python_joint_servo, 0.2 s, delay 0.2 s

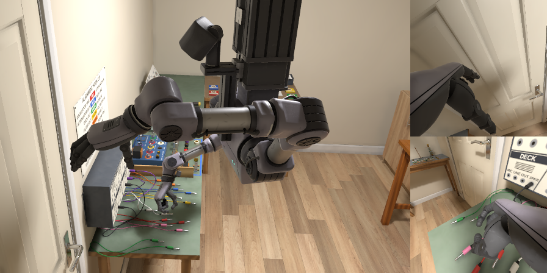R joints -30 39 107 75 -56 -15, 241 -311 912, -36 45 -81, 90 38 -19, 6, tips 15 31 108, 22 62 109, 5 43 74, -11 40 66, -27 38 60. L joints 0 138 86 -22 50 164, 503 367 1620, 13 -18 -98, -98 15 -16, 96, tips 15 12 123, 26 -105 124, 5 -106 125, -16 -106 122, -40 -102 103. Torso joints 655. Base. Camera 481 1174 2103, -22 -86 -47, -97 23 4
right.servo_j([-0.518, 0.686, 1.867, 1.312, -0.974, -0.267])
right.gripper.move(0.006)
right.move_thumb(0.015, 0.031, 0.108)
right.move_index(0.022, 0.062, 0.109)
right.move_middle(0.005, 0.043, 0.074)
right.move_ring(-0.011, 0.040, 0.066)
right.move_little(-0.027, 0.038, 0.060)
left.servo_j([0.000, 2.402, 1.498, -0.388, 0.873, 2.859])
left.gripper.move(0.096)
left.move_thumb(0.015, 0.012, 0.123)
left.move_index(0.026, -0.105, 0.124)
left.move_middle(0.005, -0.106, 0.125)
left.move_ring(-0.016, -0.106, 0.122)
left.move_little(-0.040, -0.102, 0.103)
torso.move(0.655)
base.move(0.000, 0.000, 0.000)

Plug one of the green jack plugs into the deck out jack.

right.servo_j([-0.380, 0.320, 1.795, 0.954, -1.163, -0.919])
right.move_thumb(0.016, 0.031, 0.108)
right.move_index(0.023, 0.062, 0.110)
right.move_ring(-0.012, 0.040, 0.065)
right.move_little(-0.027, 0.037, 0.059)
left.servo_j([-0.001, 2.403, 1.497, -0.386, 0.873, 2.857])
